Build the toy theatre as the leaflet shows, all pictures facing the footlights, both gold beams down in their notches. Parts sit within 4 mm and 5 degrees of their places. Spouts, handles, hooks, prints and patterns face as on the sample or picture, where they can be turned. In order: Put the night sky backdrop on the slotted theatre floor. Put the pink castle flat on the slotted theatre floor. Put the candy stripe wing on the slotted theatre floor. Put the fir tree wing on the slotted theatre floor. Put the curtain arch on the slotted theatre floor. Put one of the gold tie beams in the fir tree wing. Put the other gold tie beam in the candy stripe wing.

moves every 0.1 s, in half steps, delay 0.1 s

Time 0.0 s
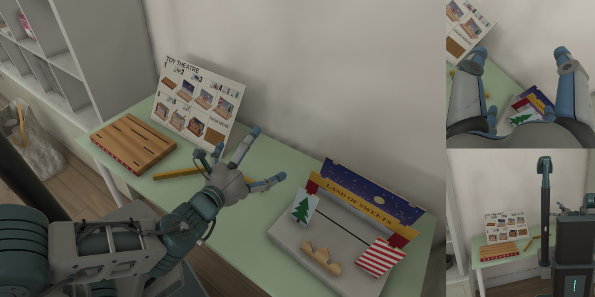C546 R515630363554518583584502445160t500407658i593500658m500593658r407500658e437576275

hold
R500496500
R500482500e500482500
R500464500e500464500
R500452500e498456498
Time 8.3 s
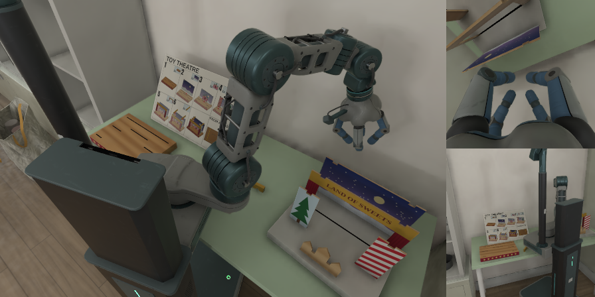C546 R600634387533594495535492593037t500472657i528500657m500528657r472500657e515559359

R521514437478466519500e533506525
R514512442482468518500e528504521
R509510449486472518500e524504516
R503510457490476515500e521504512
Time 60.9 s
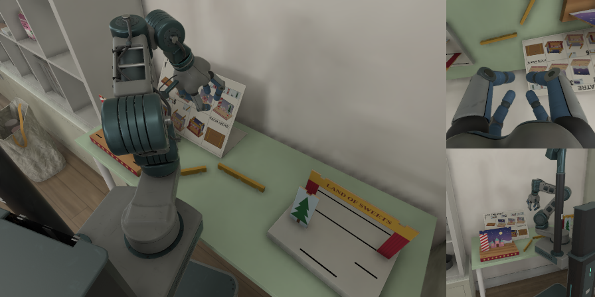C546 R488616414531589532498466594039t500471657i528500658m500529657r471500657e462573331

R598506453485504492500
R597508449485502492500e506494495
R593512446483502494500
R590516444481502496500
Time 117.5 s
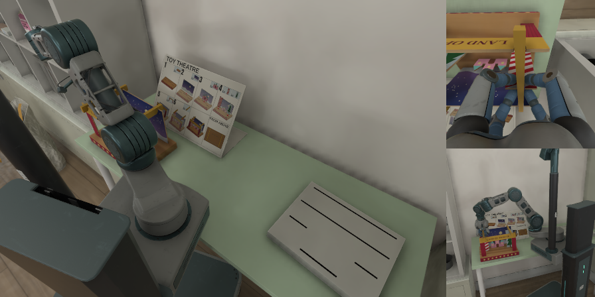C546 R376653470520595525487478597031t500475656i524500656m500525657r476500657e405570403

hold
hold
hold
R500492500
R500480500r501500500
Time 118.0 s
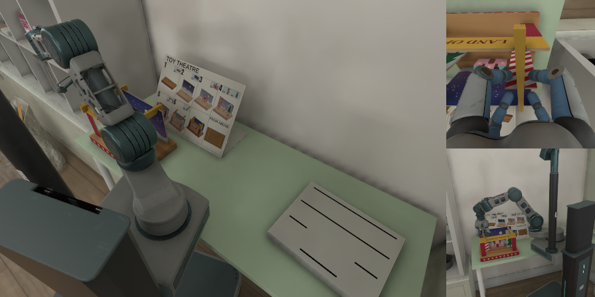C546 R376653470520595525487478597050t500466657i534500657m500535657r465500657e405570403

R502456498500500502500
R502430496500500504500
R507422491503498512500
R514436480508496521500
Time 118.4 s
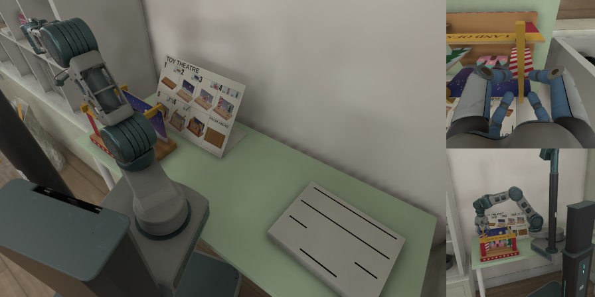C546 R377644470519595525487477596050t500466657i534500657m500535657r466500657e406568401

R523450473511496531500
R525458471512496535500
R521464470512494535500
R519468470512494535500
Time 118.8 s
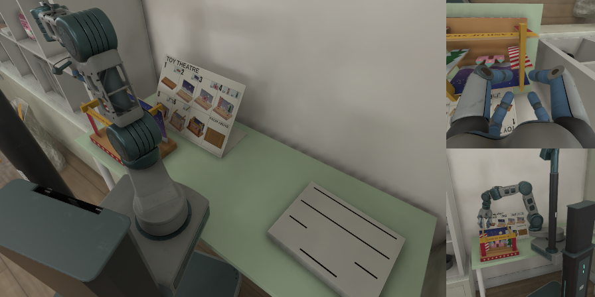C546 R380632465499594533490467594050t500466657i534500657m500535657r466500657e426560391

R519472474509494531500
R514480480507496523500
R507488489504498514500
hold
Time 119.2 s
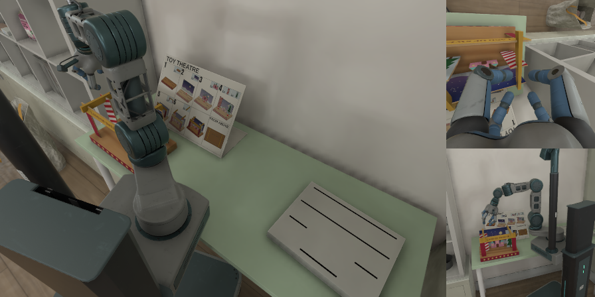C546 R383626460477589540494458591050t500466657i534500657m500535657r466500657e444558380

hold
hold
hold
hold
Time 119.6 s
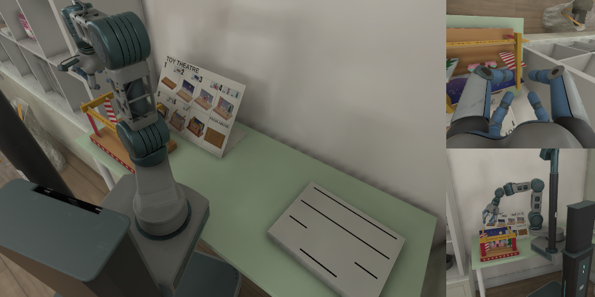C546 R383625459475588540495458590050t500466657i534500657m500535657r466500657e445558379

hold
hold
hold
hold
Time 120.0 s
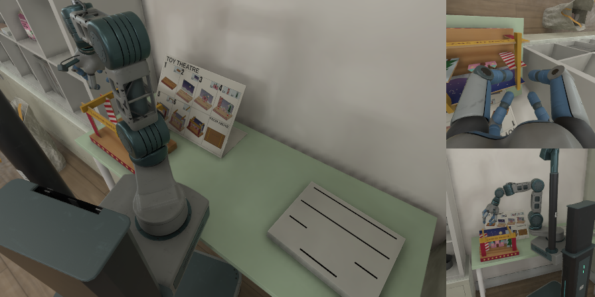C546 R383625459475588540495458590050t500466657i534500657m500535657r466500657e445558379

hold
hold
hold
hold
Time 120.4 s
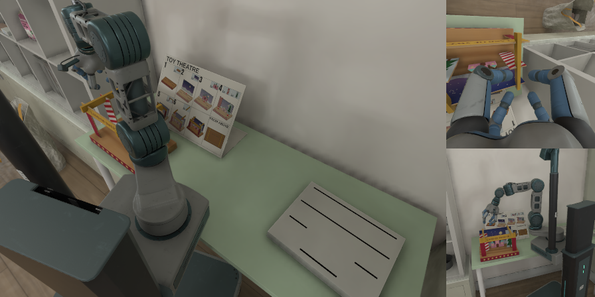C546 R383625459475588540495458590050t500466657i534500657m500535657r466500657e445558379

done
